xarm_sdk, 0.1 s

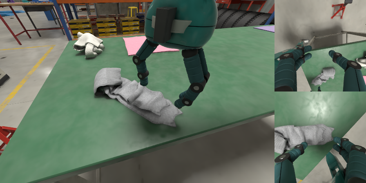R 352 -63 894, 0 1 -100, -65 -76 -1, 69, tips 0 -44 146, 12 43 147, -12 43 147. L 379 341 1001, 0 0 -100, 100 -3 0, 45, tips 0 32 145, 12 -30 146, -12 -31 146. Base. Head -3 43. Camera 191 -4 1036, 73 -4 -68, -5 -100 0
right.set_servo_cartesian([351.6, -63.2, 893.6, -179.5, 0.1, -40.3])
right.set_gripper_position(466)
right.move_thumb(0.0, -43.6, 145.5)
right.move_index(11.5, 42.7, 146.6)
right.move_middle(-11.5, 42.7, 147.0)
left.set_servo_cartesian([379.3, 340.8, 1000.8, 180.0, 0.0, 88.5])
left.set_gripper_position(305)
left.move_thumb(0.0, 31.8, 145.4)
left.move_index(11.5, -30.4, 146.3)
left.move_middle(-11.5, -30.9, 146.3)
base.move(0.0, 0.0, 0.0)
head.move(-2.9, 43.0)

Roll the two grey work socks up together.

right.set_servo_cartesian([348.3, -71.5, 881.7, -179.1, 0.0, -39.9])
right.set_gripper_position(471)
right.move_thumb(0.0, -43.8, 145.5)
right.move_index(11.5, 43.3, 147.2)
right.move_middle(-11.5, 43.2, 147.1)
left.set_servo_cartesian([379.3, 341.0, 1000.8, 180.0, -0.1, 88.5])
left.set_gripper_position(306)
left.move_thumb(0.0, 32.3, 145.4)
left.move_index(11.5, -30.4, 146.2)
left.move_middle(-11.5, -30.9, 146.4)
base.move(0.0, -0.1, 0.0)
